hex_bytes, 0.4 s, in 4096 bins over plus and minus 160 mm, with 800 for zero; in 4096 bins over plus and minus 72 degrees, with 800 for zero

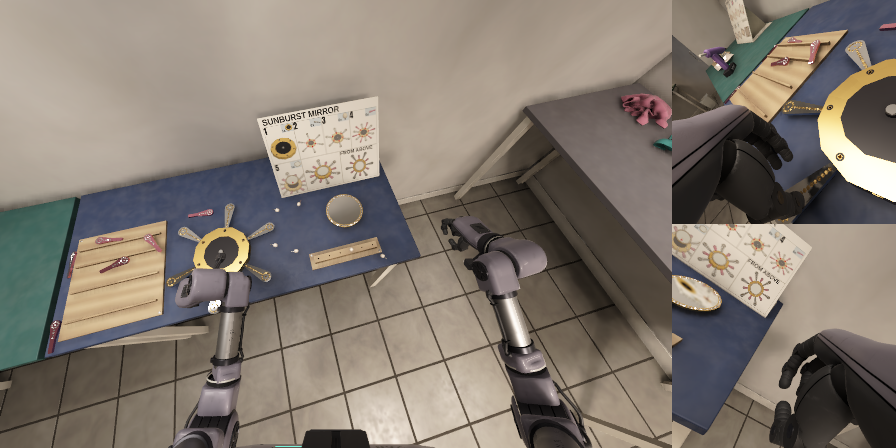R 351 659 249, -6 99 10, -21 -11 97, 5, tips 15 33 108, 22 61 110, 5 43 74, -11 40 66, -27 38 60. L -401 726 94, 1 100 -4, 100 -1 -3, 34, tips 15 -22 125, 23 -72 125, 5 -71 125, -11 -40 66, -27 -38 59. Base. Head 0 66. Camera 786, 0 91 41, 100 0 0

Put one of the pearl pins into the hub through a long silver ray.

8206D6AB189BA0CA31E428007E6800800813800800800800800800800800800800A2288D6ED85F819B1EA3E800800800800800800800800800800800800800800800800800800800800
